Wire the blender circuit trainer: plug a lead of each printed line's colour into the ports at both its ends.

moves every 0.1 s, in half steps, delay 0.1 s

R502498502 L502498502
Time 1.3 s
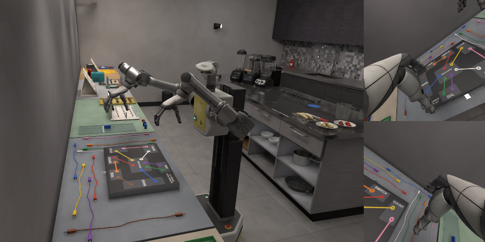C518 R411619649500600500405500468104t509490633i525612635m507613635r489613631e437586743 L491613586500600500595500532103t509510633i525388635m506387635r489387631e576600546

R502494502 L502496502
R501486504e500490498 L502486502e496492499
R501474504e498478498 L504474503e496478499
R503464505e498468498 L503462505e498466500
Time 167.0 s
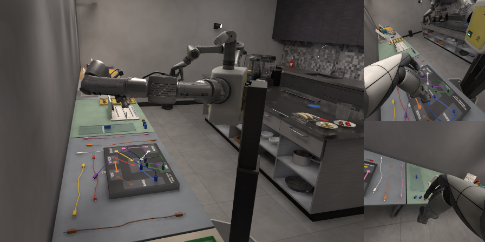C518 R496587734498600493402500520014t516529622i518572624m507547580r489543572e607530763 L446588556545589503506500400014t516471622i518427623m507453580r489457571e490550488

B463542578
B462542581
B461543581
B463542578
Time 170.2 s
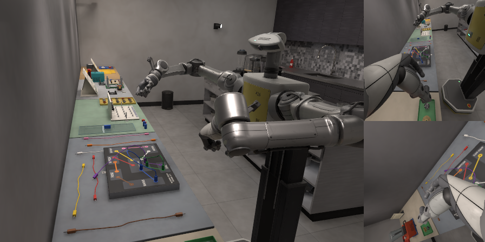C518 R458571583508500400434575494014t516529622i518572624m507547580r489543572e532557698 L539588443536589528561500421014t516471622i518427623m507453580r489457571e619551409

R365540496402558379500
R367576496403554375500
R378612488405550371500e454636431
R394644477408544370500e462638418
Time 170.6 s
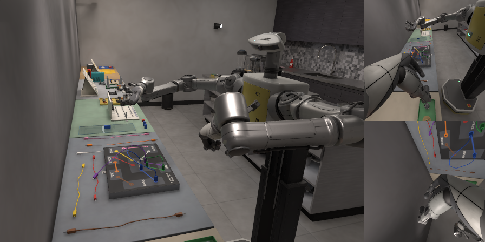C518 R426580582446456428502585447014t516529622i518572624m507547580r489543572e521582690 L539588443536589528561500421014t516471622i518427623m507453580r489457571e619551409

R413668466408542366500e472634410
R432676461408544366500
R449664468410550368500
R460634487416554379500
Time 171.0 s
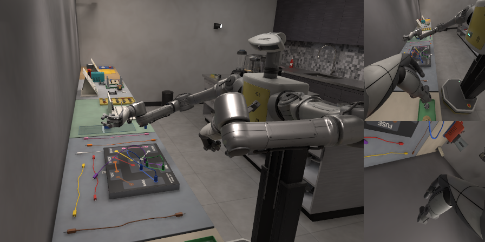C518 R406617577404501471529510405014t516529622i518572624m507547581r489543572e515609672 L539588443536589528561500421014t516471622i518427623m507453580r489457571e619551409

R468600508421558388500e497552440
R475570528425562399500e496530457
R480544543431566408500e493514470
R484526552436566417500e494508479
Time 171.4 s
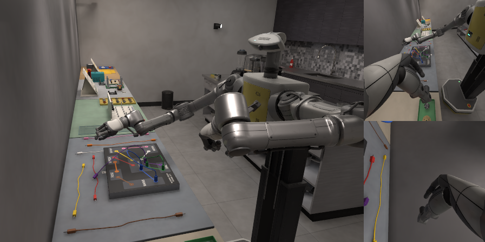C518 R400640580424564490471452417014t516529622i518572624m507547581r489543572e514621660 L539588442536589528561500421014t516471622i518427623m507453580r489457571e619550409

R493516552440564426500e493502484
R499508551445564435500e492498488
R506502546450560440500e492498490 L502498502
R511500541457554447500e492498490
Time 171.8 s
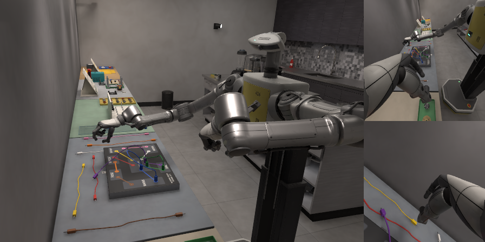C518 R400646591465591479413460472014t516529622i518572624m507547581r489543572e513621657 L539588443536589528561500421014t516471622i518427623m507453580r489457571e619550409

R514498535462550452500e491496492
R515498527469544460500e491494492
R514496523473538467500e491494492
R513496519480530474500e493494493
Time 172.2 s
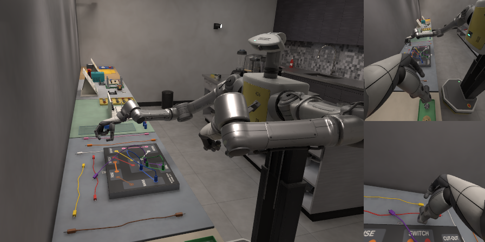C518 R404647595483592465401484506014t516529622i518572624m507547581r489543572e513621657 L539588443536589528561500421014t516471622i518427623m507453580r489457571e619551409

R512498514485524479500e493496493
R510498510490516486500e493496495
R505498507496510491500
hold
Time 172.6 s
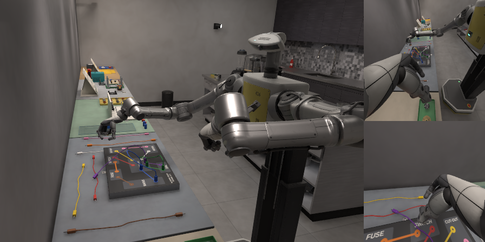C518 R406646597489590458403499523014t516529622i518572624m507547581r489543572e513621657 L539588443536589528561500421014t516471622i518427623m507453580r489457571e619551409

R502498502500500500500
hold
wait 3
R499498504
hold
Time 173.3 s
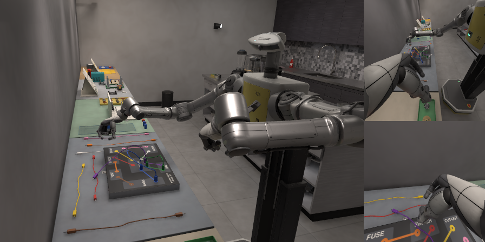C518 R406646597490590458403500523014t516529622i518572624m507547581r489543572e512620657 L539588443536589528561500421014t516471622i518427623m507453580r489457571e619550409

hold
hold
R499512484500502500500t499497500i499503500
R496526465502504500500
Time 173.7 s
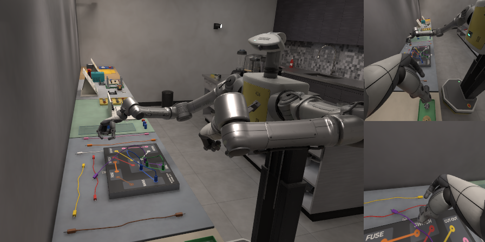C518 R405647597490590458403500524014t516529622i518572624m507547581r489543572e512620657 L539588443536589528561500421014t516471622i518427623m507453580r489457571e619550409

R492544442502506498500
R489558427504508499500
R489572425506510499500
R491574435506510499500
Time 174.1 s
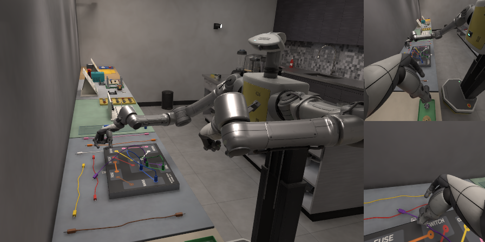C518 R403660583489592461404500529018t516526622i517575624m507547581r489543572e509626641 L539588442536589528561500421014t516471622i518427623m507453580r489457571e619550409

R494558456
R498540477502504500500
R499524492
R501516496
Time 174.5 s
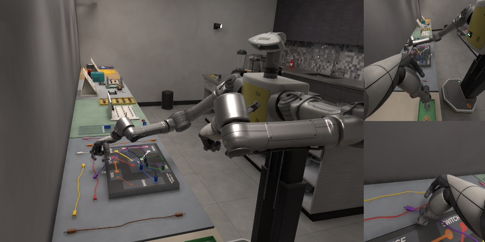C518 R402669576488592464405500532018t516526622i517575624m507547581r489543572e509628633 L539588442536589528561500421014t516471622i518427623m507453580r489457571e619550409

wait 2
R502498502
hold
R502498502
R499498494
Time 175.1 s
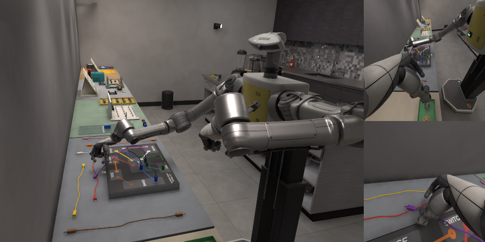C518 R401671575488592464405500532018t516526622i517575624m507547581r489543572e509629631 L539588442536589528561500421014t516471622i518427623m507453580r489457571e619550409

R497498485504502499500
R496504477506504499500
R494514475504502499500
R494526477502502498500
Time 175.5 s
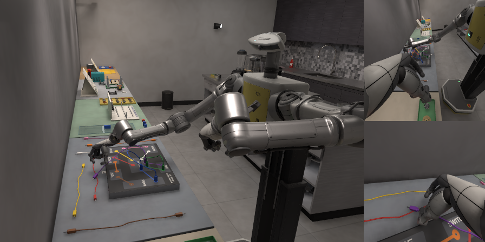C518 R400672571488593466406500534018t516526622i517575624m507547581r489543572e508628627 L539588442536589528561500421014t516471622i518427623m507453580r489457571e619550409

R495538481502502498500
R498544487
R499546494e499498473
R502540500
